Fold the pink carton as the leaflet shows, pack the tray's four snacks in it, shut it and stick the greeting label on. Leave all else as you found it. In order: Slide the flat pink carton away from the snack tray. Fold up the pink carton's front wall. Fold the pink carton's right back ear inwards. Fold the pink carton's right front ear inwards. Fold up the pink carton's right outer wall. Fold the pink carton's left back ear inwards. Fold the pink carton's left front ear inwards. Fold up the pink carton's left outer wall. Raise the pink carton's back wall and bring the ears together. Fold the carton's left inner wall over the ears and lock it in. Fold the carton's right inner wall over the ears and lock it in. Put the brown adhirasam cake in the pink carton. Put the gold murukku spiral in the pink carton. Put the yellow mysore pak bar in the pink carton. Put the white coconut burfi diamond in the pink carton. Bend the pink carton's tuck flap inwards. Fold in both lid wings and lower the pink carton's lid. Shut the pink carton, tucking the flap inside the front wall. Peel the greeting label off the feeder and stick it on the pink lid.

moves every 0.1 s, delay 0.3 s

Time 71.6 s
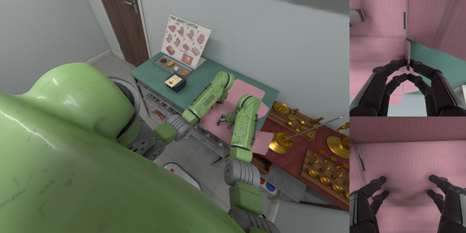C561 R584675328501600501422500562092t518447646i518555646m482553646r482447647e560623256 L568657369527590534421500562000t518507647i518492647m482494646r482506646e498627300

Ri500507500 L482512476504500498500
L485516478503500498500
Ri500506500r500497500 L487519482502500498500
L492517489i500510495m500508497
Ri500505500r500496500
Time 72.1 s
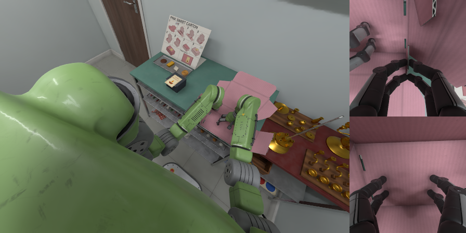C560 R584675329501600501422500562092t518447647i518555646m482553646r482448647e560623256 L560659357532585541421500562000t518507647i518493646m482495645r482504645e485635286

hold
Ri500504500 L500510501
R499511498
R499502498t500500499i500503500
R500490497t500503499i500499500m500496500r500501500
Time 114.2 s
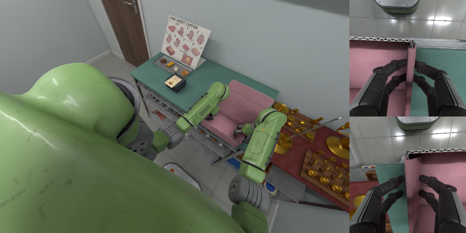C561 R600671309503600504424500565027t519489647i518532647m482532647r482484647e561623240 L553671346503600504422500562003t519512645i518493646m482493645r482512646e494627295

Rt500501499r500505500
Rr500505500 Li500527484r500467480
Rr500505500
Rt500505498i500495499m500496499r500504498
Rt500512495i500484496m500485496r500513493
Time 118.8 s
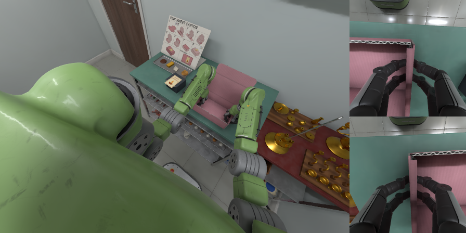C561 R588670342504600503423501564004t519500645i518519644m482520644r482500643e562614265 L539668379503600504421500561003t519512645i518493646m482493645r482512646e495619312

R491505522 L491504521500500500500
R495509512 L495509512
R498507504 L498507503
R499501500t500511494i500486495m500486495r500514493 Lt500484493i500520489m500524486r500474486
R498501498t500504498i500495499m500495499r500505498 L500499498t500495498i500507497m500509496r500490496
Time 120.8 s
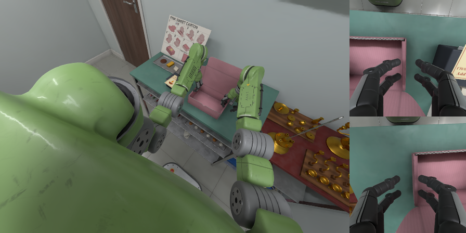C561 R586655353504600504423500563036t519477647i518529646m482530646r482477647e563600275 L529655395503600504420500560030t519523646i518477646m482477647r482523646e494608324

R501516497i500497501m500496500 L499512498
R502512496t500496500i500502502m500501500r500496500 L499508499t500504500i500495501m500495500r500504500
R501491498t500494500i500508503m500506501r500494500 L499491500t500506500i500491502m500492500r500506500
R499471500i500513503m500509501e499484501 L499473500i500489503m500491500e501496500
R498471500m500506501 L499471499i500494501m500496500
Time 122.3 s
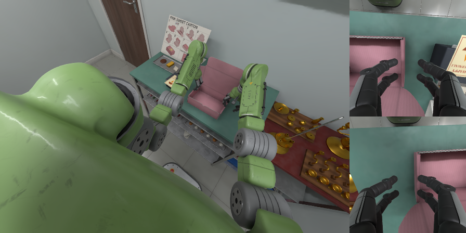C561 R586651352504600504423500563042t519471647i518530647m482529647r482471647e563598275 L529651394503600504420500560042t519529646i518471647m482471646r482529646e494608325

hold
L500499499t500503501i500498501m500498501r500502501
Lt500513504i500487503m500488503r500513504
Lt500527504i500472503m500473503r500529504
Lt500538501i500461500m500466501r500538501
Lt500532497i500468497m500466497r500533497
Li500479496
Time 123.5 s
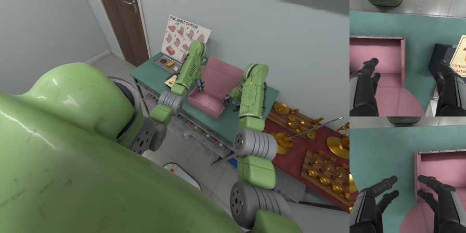C561 R586651352504600504423500563042t519471647i518530647m482529647r482471647e563598275 L529651395503600504420500560126t519574647i518427647m482427647r482573647e494608325

R500487498e501486501 L500486499e500477500
R500479498e501477501 L500478498e500468499
R500474498e501474501 L500474497e500470500
R500476498e501476502 L500477497e501477501
R500482498e501480502 L500481499e501481502
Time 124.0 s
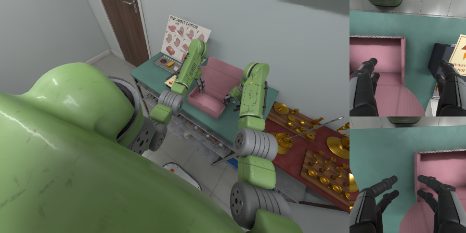C561 R586650352504600504423500563042t519471647i518530647m482529647r482471647e563595275 L529649395503600504420500560126t519574647i518426647m482426647r482574647e494604324

R500490499 L500490499e501489502
hold
hold
hold
hold
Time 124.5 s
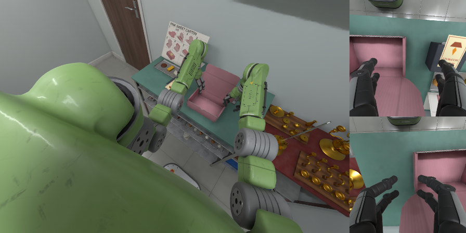C561 R586650352504600504423500563042t519471647i518530647m482529647r482471647e563597276 L529650395503600504420500560126t519574647i518426647m482426647r482574647e494605324

R498500476502500499500 L504511482502500499500t500498500i500502500m500502500r500498500
R497501455504500498500 L507523465504500497500t500492500i500507500m500507500r500493500
R495503443504500497500 L502523451505501497500t500488500i500512500m500512500r500488500
R495500443504500497500 L494512447505501496500t500489500i500511500m500512500r500489500
R495502444503500497500 L487505447504501496500t500492500i500511500m500511500r500489500
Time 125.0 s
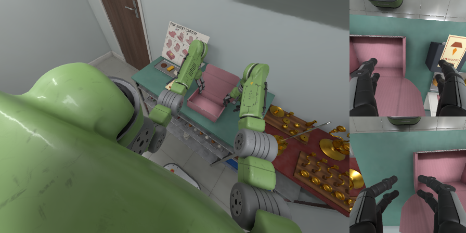C561 R586650346505600506422500563042t519471647i518530647m482529647r482471647e561603265 L530654390504600505420500561126t519573647i518427647m482427647r482573647e492612317

R495503446502500497500 L483501449504501496500t500494500i500511500m500511500r500489500
R496504447502500497500 L481498451504500497500t500496500i500511500m500511500r500489500
R496504447503500497500 L480498451503500497500t500495500i500511500m500511500r500489500
R496503446503500497500 L480497450503501497500t500493500i500511498m500511497r500489498
R496503445502500497500 L480497449503501497500t500492499i500511493m500511493r500489493
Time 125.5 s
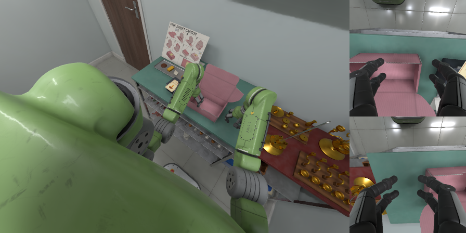C561 R584651320510598514422499563042t519471647i518530647m482529647r482471647e554616239 L526658366512598515421500562097t519558647i518445647m482445647r482555647e480625292

R495503445502501497500 L480496449504501497500t500491500i500505498m500505497r500495498
R495503446503501497500 L479497450504501497500t500491498i500504495m500503496r500496495
R495503447503500497500 L480498450503501497500t500491494m500501498
R496503447503500496500 L480498451503500497500t500501500i500506498m500506498r500494498
R496504446503500496500 L480498450504500497500t500493501i500514496m500515496r500486496
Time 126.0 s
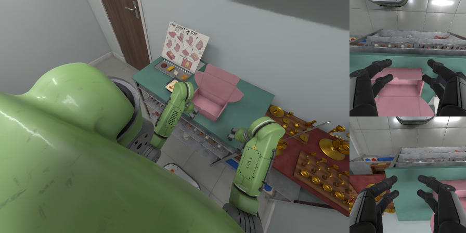C561 R582653293516597521422499563042t519471647i518530647m482529647r482471647e545623211 L516656341518596523422500562072t519547647i518459643m482460642r482541643e463629266

R495504446503500497500 L481498453504501497500t500498498i500500499m500501500r500501500
R495503446503500497500 L488499470t500491497i500505499m500504499r500495499
R495503450503501497500e474493473 L495500489t500490496i500507499m500506499r500493499e494514498
R497502469 Lt500501498i500495501m500494501r500505500
hold
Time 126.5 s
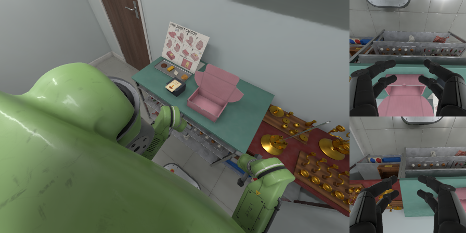C561 R580654266521594528422499563042t519471647i518530647m482529647r482471647e529622184 L506654316523593530423499563054t519538644i518468639m482468639r482533640e442626246

Lt500507499i500490501m500490501
hold
hold
hold
hold
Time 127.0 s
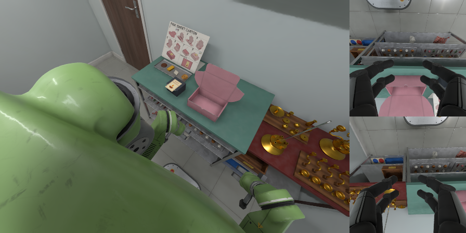C561 R579654255523593529423499563042t519471647i518530647m482529647r482471647e521622179 L506654315524593529423500563060t519538640i518462640m482462640r482538640e443629247

R499500500 L500500500
hold
hold
hold
B500502499
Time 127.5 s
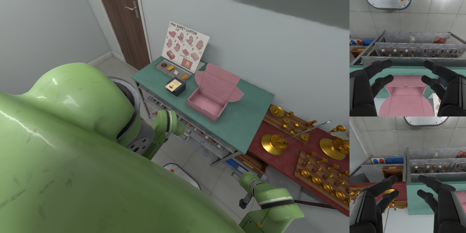C561 R579654255523593529423500563042t519471647i518530647m482529647r482471647e521622179 L506654315523593529423500563062t519539640i518461640m482461640r482539640e444629247

B502509495
B504518489
B506528483
B508538478
B510546474
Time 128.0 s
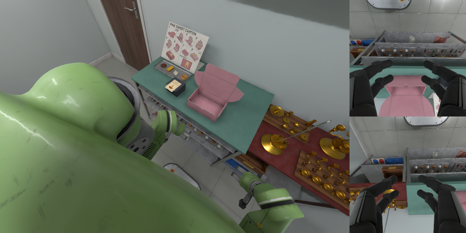C560 R579654256523593530423499563042t519471647i518530647m482529647r482471647e521622180 L505653316523593530423499563062t519539640i518461640m482461640r482539640e443629247

B512553470
B513558466
B515561464
B515563462
R501500501 B515565462
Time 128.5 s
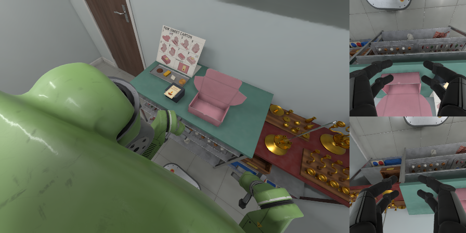C560 R579654255523593529423499563042t519471647i518530647m482529647r482471647e521622180 L506654316523593529423500563062t519539640i518461640m482461640r482539640e444629247

B515565462
B515563463
B514559465
B512553469
B510546473
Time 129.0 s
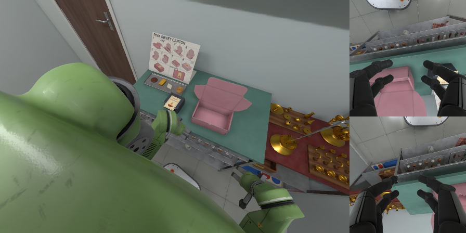C561 R579654255524593529423500563042t519471647i518530647m482529647r482471647e522622179 L506654315524593529423500563062t519539640i518461640m482461640r482539640e444629247

B509539477
B507531482
B504521488
B502511493
hold
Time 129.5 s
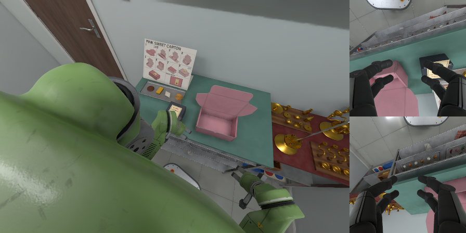C561 R580654255524593529423500563042t519471647i518530647m482529647r482471647e522622179 L506654315524593529423500563062t519539640i518461640m482461640r482539640e444629246

hold
hold
hold
hold
hold
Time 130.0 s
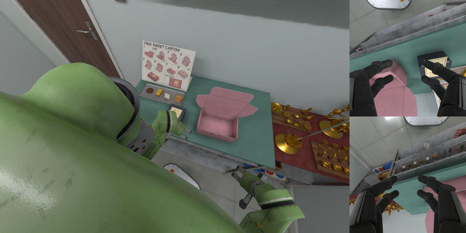C560 R579654255523593529423499563042t519471647i518530647m482529647r482471647e521622180 L506654315523593529423499563062t519539640i518461640m482461640r482539640e443629248

B499505505
B497517518
B494532533
B492541543
B492541543
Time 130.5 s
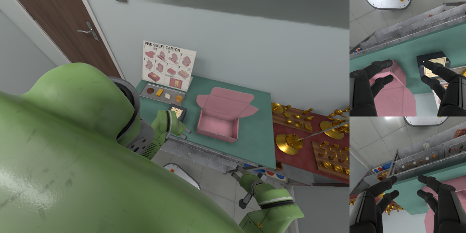C560 R578654256523593530423499563042t519471647i518530647m482529647r482471647e519622180 L505654316523593530423499563062t519539640i518461640m482461640r482539640e442629248

B495532533
B498516517
hold
hold
hold
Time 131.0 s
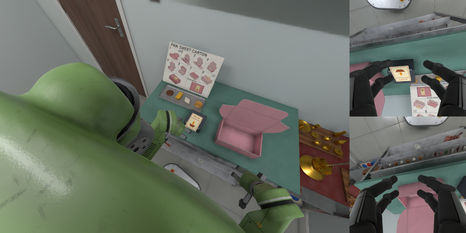C561 R581653254524593529423501563042t519471647i518530647m482529647r482471647e525622177 L508654314525593529423501563062t519539640i518461640m482461640r482539640e448629244

hold
hold
hold
hold
hold
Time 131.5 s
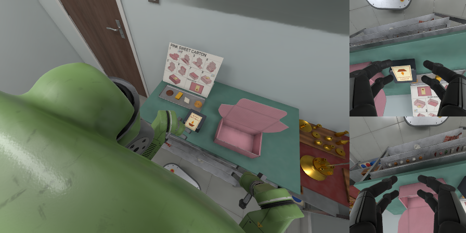C560 R579654255523593529423499563042t519471647i518530647m482529647r482471647e521622180 L505654316523593529423499563062t519539640i518461640m482461640r482539640e443629248

hold
hold
L521502508499497501500
L540505517497494502500
L551505522496493502500
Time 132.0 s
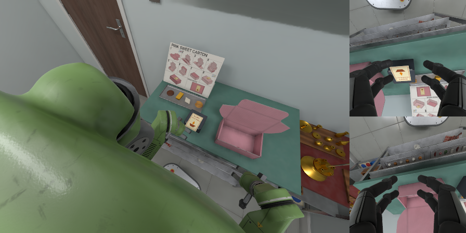C560 R579654255523593529423499563042t519471647i518530647m482529647r482471647e521622180 L506654316523593529422499563062t519539640i518461640m482461640r482539640e443629247

L552504522496493501500
L553504520497493501500
L551504520497493501500
L549504522497493501500
L544503527497493501500
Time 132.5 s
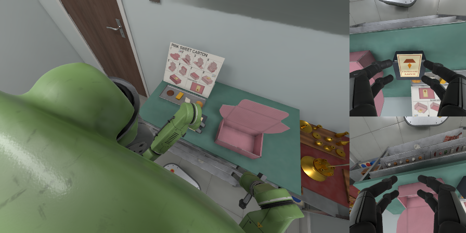C561 R579654255523593529423500563042t519471647i518530647m482529647r482471647e521622179 L530656325517595526416500554062t519539640i518461640m482461640r482539640e464634270

L527504536497493501500
L507504545497493501500
L486503547497493500500
L471501545497493500500
L463502542497493501500
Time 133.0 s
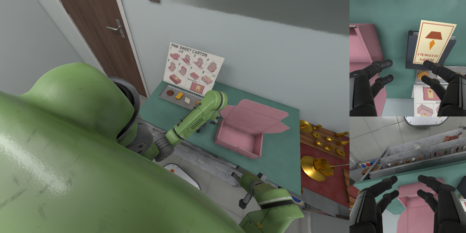C561 R579654255523593529423500563042t519471647i518530647m482529647r482471647e521622179 L547659341510597522409500542062t519539640i518461640m482461640r482539640e485632286

L462501541497493501500
L463501541497492501500
L463501542497492501500
L464501541497493502500
L464501541497493502500
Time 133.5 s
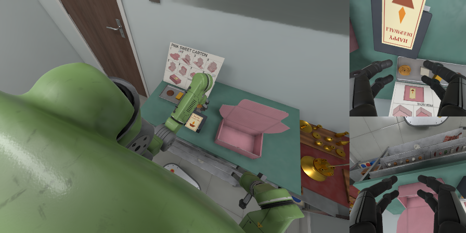C561 R579654255523593529423500563042t519471647i518530647m482529647r482471647e521622179 L530660363507598516405502530062t519539640i518461640m482461640r482539640e485629296

L464501541498493501500
L463501541498492501500
L463500540497492501500
L464500541497492501500
L464502541497493501500
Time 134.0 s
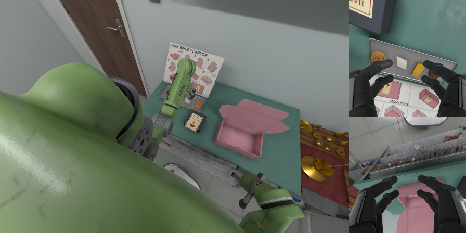C561 R579654255523593529423500563042t519471647i518530647m482529647r482471647e521622179 L511661385503599511402501517062t519539640i518461640m482461640r482539640e483625311

L465505540497493501500
L468514536498492501500
L473526529498492501500
L483540517498493501500
L494545507498493500500
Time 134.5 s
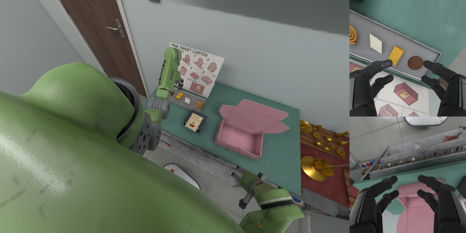C561 R579654255523593529423500563042t519471647i518530647m482529647r482471647e521622179 L493664405501600503400501504062t519539640i518461640m482461640r482539640e479617329

L500532500
L502511498501498500500
L502501498
hold
hold
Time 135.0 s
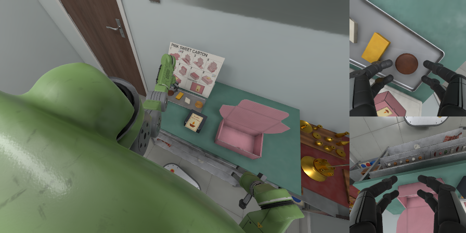C561 R579654255523593529423500563042t519471647i518530647m482529647r482471647e521622178 L489680410500600499400500494062t519539640i518461640m482461640r482539640e478617334

L502507498
L503514497
L502515497
L501510498
L500508498
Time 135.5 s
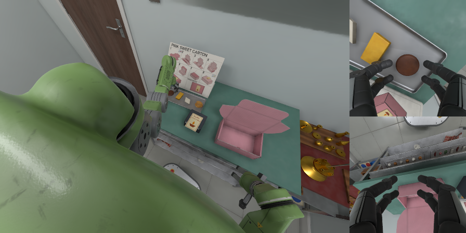C561 R579654255523593529423500563042t519471647i518530647m482529647r482471647e521622178 L490684410500600500400500494062t519539640i518461640m482461640r482539640e478617334

L500506499
hold
hold
hold
Lt500498497i500503496m500503496r500497496
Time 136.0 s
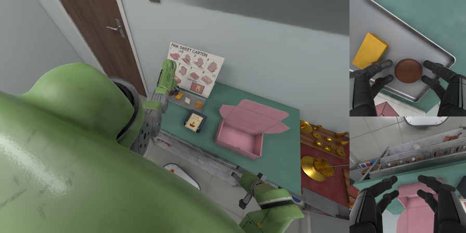C561 R579654255523593529423500563042t519471647i518530647m482529647r482471647e521622179 L490687410500600500400500494062t519539640i518461640m482461640r482539640e478618334

L500499499t500497499i500503500m500503500r500497500
L500500499t500494498i500507499m500507499r500493499
L500500499t500495498m500506500
L500501498t500495498i500506499m500507499r500493499
L500502498t500499499i500502499m500503499r500498499
L500503499t500499500i500502499r500497499
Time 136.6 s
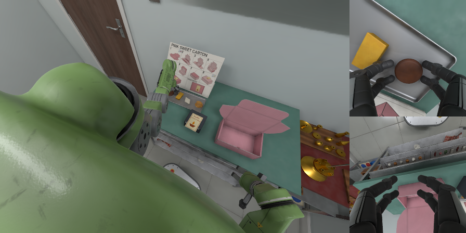C561 R579654255523593529423500563042t519471647i518530647m482529647r482471647e521622178 L490688410500600500400500494051t519534638i518467638m482466638r482533638e478618334

L500503499m500502499
L499503499t500499499i500502499m500503499r500497499
Lt500499498m500503498r500497498
Li500502498
Lr500497498
Lt500499499
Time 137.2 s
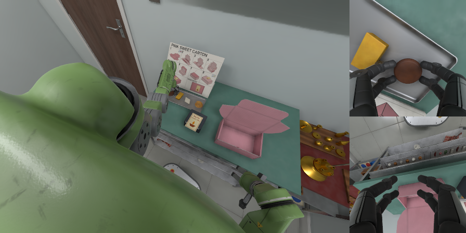C561 R579654255523593529423500563042t519471647i518530647m482529647r482471647e521622179 L490688410500600500400500494046t519532636i518469637m482468637r482532637e478618334

hold
L500500498
L500497498t500499498i500502498m500503498r500496498
L500492498
L500485499t500499499
L500479499t500499499i500501498m500502498r500497498
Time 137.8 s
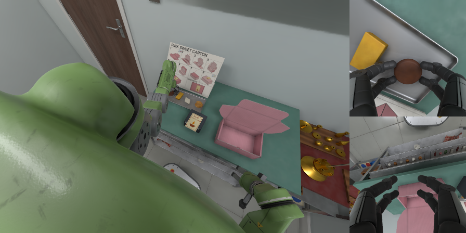C561 R579654255523593529423500563042t519471647i518530647m482529647r482471647e521622179 L490688410500600500400500494045t519531634i518470635m482469636r482532635e478618334

L500472499t500498499i500502498m500503498r500497498
L500464498i500503498
L503455496t500498499r500497498
L509453490
L521462478499502500500
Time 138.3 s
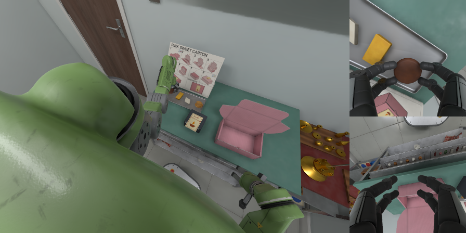C561 R579654255523593529423500563042t519471647i518530647m482529647r482471647e521622178 L490677410500600501400500494043t519530632i518471633m482471633r482529633e478617333

L531477466499504500500
L538489459499505501500
L540494458499506501500
L540497458499506500500
L540498458499507500500
